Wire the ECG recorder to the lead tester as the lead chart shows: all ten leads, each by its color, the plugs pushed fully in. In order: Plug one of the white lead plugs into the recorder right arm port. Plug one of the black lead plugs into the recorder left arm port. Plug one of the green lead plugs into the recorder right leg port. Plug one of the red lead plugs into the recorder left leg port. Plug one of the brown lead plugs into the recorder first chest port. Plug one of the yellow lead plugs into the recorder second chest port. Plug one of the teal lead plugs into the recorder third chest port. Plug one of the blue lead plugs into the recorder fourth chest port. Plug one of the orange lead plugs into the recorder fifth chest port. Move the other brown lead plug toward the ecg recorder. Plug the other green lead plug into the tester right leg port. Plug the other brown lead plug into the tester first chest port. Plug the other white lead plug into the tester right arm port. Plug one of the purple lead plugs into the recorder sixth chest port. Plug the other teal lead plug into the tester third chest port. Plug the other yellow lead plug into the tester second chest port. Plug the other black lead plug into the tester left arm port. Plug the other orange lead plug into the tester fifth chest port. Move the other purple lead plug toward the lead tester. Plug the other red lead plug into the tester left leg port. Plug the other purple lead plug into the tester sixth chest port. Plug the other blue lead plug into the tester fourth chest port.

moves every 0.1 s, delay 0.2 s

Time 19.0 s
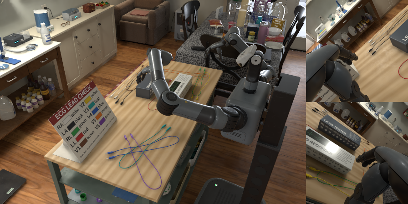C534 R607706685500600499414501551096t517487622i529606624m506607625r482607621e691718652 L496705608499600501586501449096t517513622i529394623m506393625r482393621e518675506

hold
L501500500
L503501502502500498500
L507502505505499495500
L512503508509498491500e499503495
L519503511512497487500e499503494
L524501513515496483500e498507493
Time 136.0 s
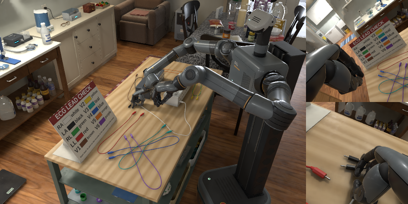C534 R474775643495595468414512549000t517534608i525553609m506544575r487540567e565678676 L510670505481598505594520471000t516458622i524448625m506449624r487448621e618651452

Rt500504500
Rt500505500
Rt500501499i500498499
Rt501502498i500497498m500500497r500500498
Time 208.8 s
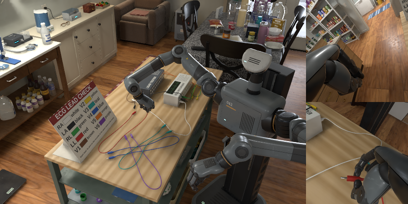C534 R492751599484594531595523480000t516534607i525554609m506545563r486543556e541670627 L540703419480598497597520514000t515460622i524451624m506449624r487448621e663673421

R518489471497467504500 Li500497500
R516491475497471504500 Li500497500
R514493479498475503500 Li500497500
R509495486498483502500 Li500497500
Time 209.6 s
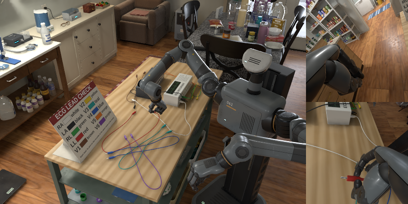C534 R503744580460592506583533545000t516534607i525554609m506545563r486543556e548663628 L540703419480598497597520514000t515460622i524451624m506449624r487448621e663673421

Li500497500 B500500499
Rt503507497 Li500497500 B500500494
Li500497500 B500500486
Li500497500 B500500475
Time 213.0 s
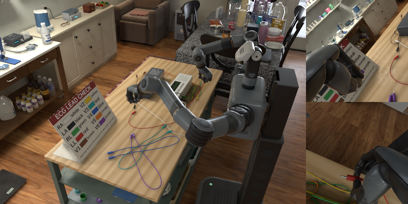C534 R592744675483592536583533454000t518534607i525555609m506545563r486543556e656663663 L477703556486598515565520427000t515460622i524450625m506449624r487448621e546673454

Li500497500
L501500501i500497500
R498498495500494501500 L507502511i500497500
R495496488500486502500 L514506525500501500500i500497500
R492494482500480503500 L521510539500504500500i500497500
R490492478500475504500t502509496i500492496 L526513548501507501500i500497500
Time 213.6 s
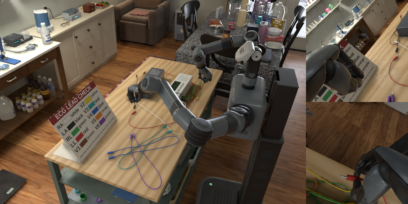C534 R591743674480592535585534460000t518534607i525555609m506545563r486543556e657663663 L479704559487598515565520426000t515460622i524450625m506449624r487448621e545673454

R488491476499472505500t502511495i499491495 L529516552501510501500i500497500e481505526
R488491475498471505500t502512494i499489494 L530517553501511501500i500497500e481504530
R487501480498471505500t503514493i499488492 L530516555502512501500i500497500
R487515487498471505500t504515492i499486491 L531517555502513501500i500497500
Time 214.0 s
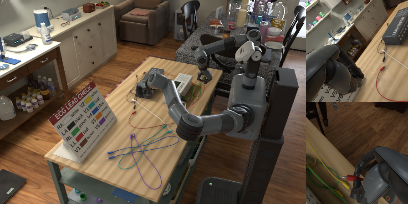C534 R586740663463590523592539494000t517534607i525555609m506545563r486543556e659660660 L491710580488598517555521419000t515460622i524450625m506449624r487448621e537675464

R489527495497470504500t504516491i499486490 L530518555502513500500i500497500
R492534501496471504500 L529517554502513500500e486512542
R492538505496472503500 L529517554503514501500e489511544
R489538508496472503500 L530518554503514501500e492512545
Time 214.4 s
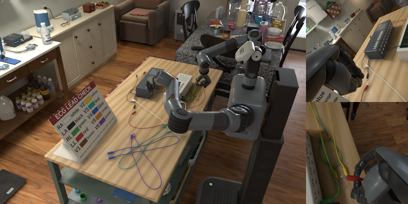C534 R581746658452588504585545528000t517534607i525554609m506545563r486543556e661660659 L502717602490597521541523412000t515460622i524450625m506449624r487448621e529679480

R488535509497477503500 L529520554502514501500e496511547
R489530508498483502500 L529520554502514501500t501499500
R493519506499491501500 L528521553503513500500
L528523552503512500500
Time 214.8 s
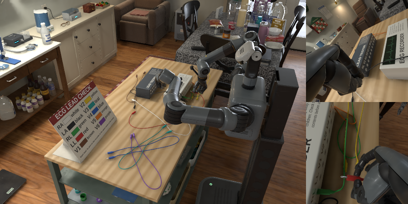C534 R575763660452585477563551558000t517534607i525554609m506545563r486543556e657664663 L517726629495597525519526405000t515460622i524450625m506449624r487448621e526684500

R501500500500500500500t504515492i499486491 L527526550502511500500e511516549
Rt503510495i499490494e501499500 L525528547502510500500e516515548
Rt503507497i500494497 L520529540502508500500e516515541
R501501500 L514527530502505501500
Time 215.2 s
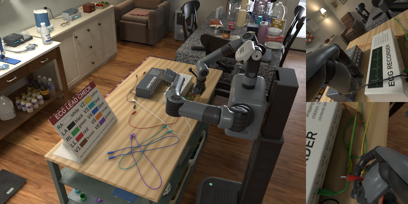C534 R574766661453584474560552561000t517534607i525554609m506545563r486543556e655666665 L529736652500596528502528404000t515460622i524450625m506449624r487448621e528690523

L506515516502502501500
L501506504
R500499499
L498500499500500500500i500497500
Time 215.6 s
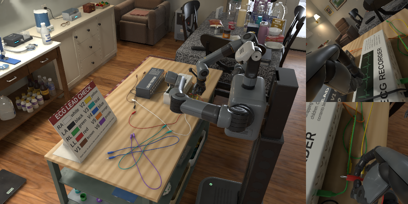C534 R575766661453584474560552561000t517534607i525555609m506545563r486543556e655666665 L535746663502596529495529405000t515460622i524450625m506449624r487448621e534696536

Li500497500
Li500497500
Li500497500
R495503500 L496505499500500499500i500497500
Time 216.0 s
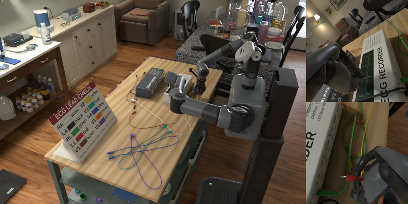C534 R575766661453584474560552561000t517534607i525555609m506545563r486543556e655666665 L535746663502596529495529405000t515460622i524450625m506449624r487448621e535696536

R490507502499500499500 L493512497501501498500i500497500
R487508503499500498500 L494515498i500497500
R488507503499500498500 L497514499i500497500
R490505502 L500511500i500497500
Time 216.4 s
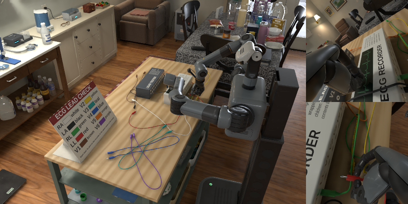C534 R572768662454585473561552560000t517534607i525555609m506545563r486543556e653669667 L533749662503595530494530405000t515460622i524450625m506449624r487448621e535698536

R491504502500500499500 L501510499t500497499i500498500m500501500
R492503503500500499500 L501512499t502488495i500505497m500505498
R493502504 L501513500t503479490i499511494m500508496
R494501504 L500513501t503484493m500508496r500504500
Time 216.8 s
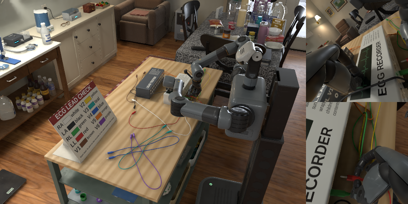C534 R568770662456585473561551560000t517534607i525555609m506545563r486543556e649674671 L532752661503595531494531405000t514458621i524450625m506449625r487448621e535701536

R495501503 Lt503489496i499508496m500507497
R495501504 Lt503494499i500505498m500506498
R495501505 Lt502499501i500503499m500504499
R496501503 Lt502498501
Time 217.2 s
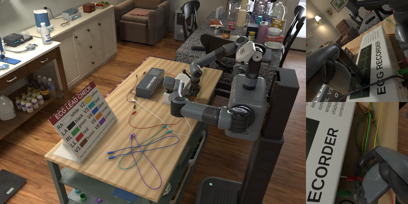C534 R566770663456585473562551560000t517534607i525555609m506545563r486543556e647676672 L532752661503595531494531405000t514456620i524450624m506448625r487452621e535701536

hold
Li500505499
hold
R498502503 Lt503498501i499507498
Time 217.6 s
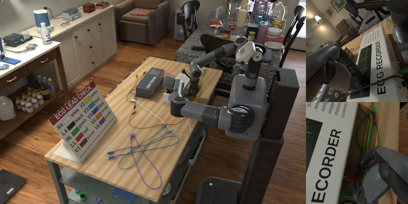C534 R565770664456585473562551560000t517534607i525555609m506545563r486543556e647676672 L532752661503595531494531405000t515456621i524449625m506448625r487452621e534701536

hold
R499502502 Lt503498500
R500502503499499499500 Lm500505498
R500503503
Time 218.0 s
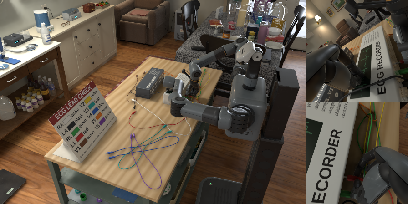C534 R565770664456585473562551560000t517534607i525555609m506545563r486543556e647676672 L532752661503595531494531405000t515455622i524449625m506447626r487452621e534701536

R498503504
hold
R497502503
Rt503508496i499493496
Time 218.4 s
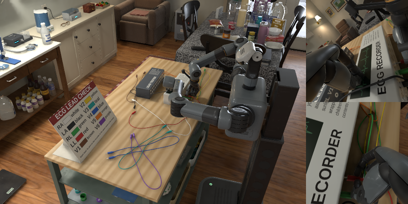C534 R565771664457586472561551560000t517534607i525555609m506545563r486543556e646677672 L532752661503595531494531405000t515455622i524449625m506448626r487452621e534701536

Rt503510495i499491495
Rt504511494i499490493
Rt504514492i499487491 L501514502
R496501503500500499500t505516491i499486490
R494501504t505517491i499485490 L501515502
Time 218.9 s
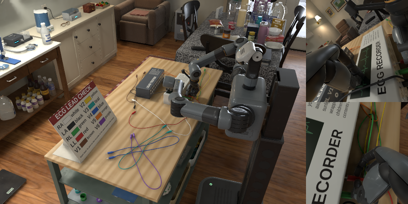C534 R565771664457586472561551560000t517534607i525554609m506545563r486543556e646677672 L532752661503595531494531405000t515455621i524449625m506448626r487452621e534701536

R492501504
R491500505
R491501505
R489501506
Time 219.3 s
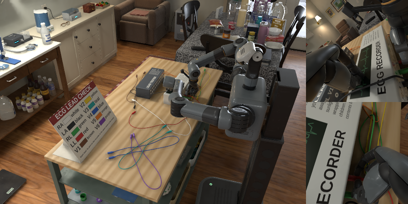C534 R564770665457586472562550560000t516535607i525554609m506545563r486543556e645678673 L532752661503595531494531405000t515455621i524449625m506448626r487452621e534701535

R488501507
R487501507
R487501507t506514492i499485489
R487501507 L501515502
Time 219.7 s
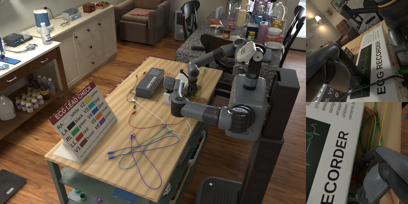C534 R562771665458586472562550560000t514536606i525555609m506545563r486543556e644679673 L532752661502595531494531405000t514455621i524449625m506447626r487452621e534701536

hold
hold
hold
R493501504500500501500
R496500503500500502500
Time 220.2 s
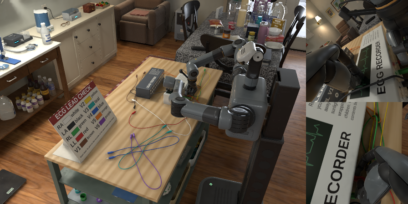C534 R562771666458586472562550560000t511537605i525554608m506545563r486543556e643680674 L532752661502595531494532405000t514455621i524449625m506447626r487452621e534701535

R497500501
R498500499 L500515502
R496501500 L500515502
R494501502
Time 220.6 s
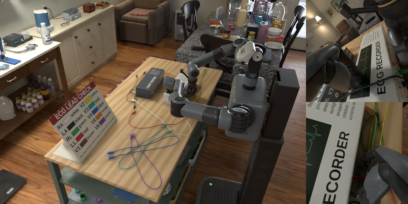C534 R562770665456586473562551560000t513537605i525555609m506545563r486543556e644679673 L532752661503595531494532405000t514455621i524449625m506447626r487452621e534701535

R492501504t506513494
R490501505 L500515502
R489501505
R488501505
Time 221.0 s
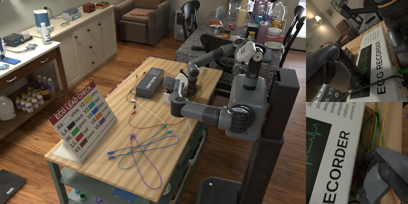C534 R562770665457586472562551560000t513537606i525555609m506545563r486543556e644679673 L532752661503595531494531405000t514455621i524449625m506448626r487452621e534701535

hold
hold
R492501503
hold
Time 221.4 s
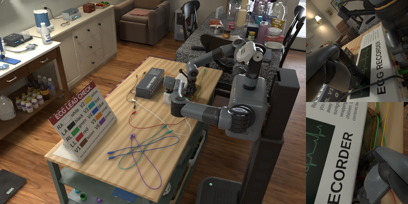C534 R560770666456586473562551560000t512537605i525555609m506545563r486543556e643680674 L532752661503595531494531405000t514455621i524449625m506448626r487452621e534701535

R493501503t506510496i499488493
R496501502t502503499i500496498
R500501500t500499500i500501500
R501502499t500499500
R501502499t500498500i500501500 L500514502
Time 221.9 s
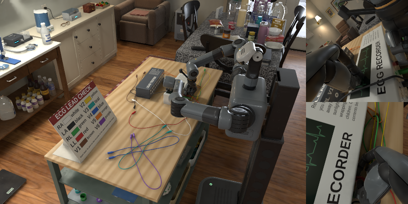C534 R561770666456586473562551560000t512536606i525555609m506545563r486543556e644680674 L532752661503595531494531405000t514455621i524449625m506448626r487452621e534701535

Rt500498500i500502500 L499505501499500500500
R501502501t500493502i500506500m500499502r500499502 L499494499500500500500
Rt503491502i501510499m500499506r500499505 L497482493501499500500e493489490
R501498500t504491502i501507499m500498507r500499505 L493471484501498500500t503496499i500504498m500503498r500496500e490480481
